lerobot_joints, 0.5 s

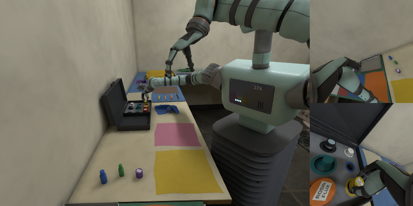R joints -32 60 44 83 64 -74 72, 197 -787 49, 0 0 -100, 19 -98 0, 25, tips 13 19 105, 18 55 105, 3 57 105. L joints 134 37 -71 83 128 -118 115, 497 -39 448, 0 0 -100, -100 0 0, 81, tips 13 10 103, 18 -89 104, 3 -90 105. Torso joints 187. Base. Camera 836 326 548, -51 -77 -38, -82 56 -4
{"right_j1.pos": -31.5, "right_j2.pos": 59.9, "right_j3.pos": 44.2, "right_j4.pos": 83.0, "right_j5.pos": 64.3, "right_j6.pos": -73.7, "right_j7.pos": 71.7, "right_grip.pos": 30, "right_thumb_x.pos": 12.9, "right_thumb_y.pos": 18.8, "right_thumb_z.pos": 104.6, "right_index_x.pos": 17.9, "right_index_y.pos": 55.4, "right_index_z.pos": 105.4, "right_middle_x.pos": 3.3, "right_middle_y.pos": 56.6, "right_middle_z.pos": 105.2, "left_j1.pos": 133.6, "left_j2.pos": 37.4, "left_j3.pos": -70.9, "left_j4.pos": 83.0, "left_j5.pos": 127.6, "left_j6.pos": -118.4, "left_j7.pos": 114.8, "left_grip.pos": 100, "left_thumb_x.pos": 12.7, "left_thumb_y.pos": 10.3, "left_thumb_z.pos": 103.3, "left_index_x.pos": 17.8, "left_index_y.pos": -89.0, "left_index_z.pos": 104.3, "left_middle_x.pos": 3.4, "left_middle_y.pos": -89.5, "left_middle_z.pos": 105.2, "t1.pos": 186.6, "forward.pos": 0.0, "left.pos": 0.0, "turn_left.pos": 0.0}

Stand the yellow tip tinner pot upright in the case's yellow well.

{"right_j1.pos": -30.8, "right_j2.pos": 59.2, "right_j3.pos": 43.1, "right_j4.pos": 82.6, "right_j5.pos": 63.0, "right_j6.pos": -72.6, "right_j7.pos": 71.5, "right_grip.pos": 12, "right_thumb_x.pos": 13.1, "right_thumb_y.pos": 33.8, "right_thumb_z.pos": 100.7, "right_index_x.pos": 17.4, "right_index_y.pos": 47.5, "right_index_z.pos": 103.3, "right_middle_x.pos": 3.4, "right_middle_y.pos": 50.2, "right_middle_z.pos": 103.1, "left_j1.pos": 133.6, "left_j2.pos": 37.4, "left_j3.pos": -70.9, "left_j4.pos": 83.0, "left_j5.pos": 127.6, "left_j6.pos": -118.4, "left_j7.pos": 114.8, "left_grip.pos": 100, "left_thumb_x.pos": 12.7, "left_thumb_y.pos": 10.3, "left_thumb_z.pos": 103.3, "left_index_x.pos": 17.8, "left_index_y.pos": -89.0, "left_index_z.pos": 104.3, "left_middle_x.pos": 3.4, "left_middle_y.pos": -89.5, "left_middle_z.pos": 105.3, "t1.pos": 186.6, "forward.pos": 0.2, "left.pos": 0.2, "turn_left.pos": 0.0}
